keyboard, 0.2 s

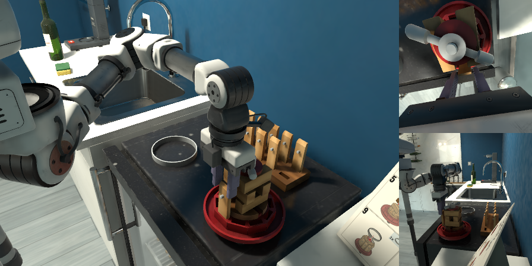R 51 432 469, 0 100 0, 58 0 -82, 37. Base. Camera 568, 0 54 84, 100 0 0

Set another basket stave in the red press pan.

> d1 r29 w2
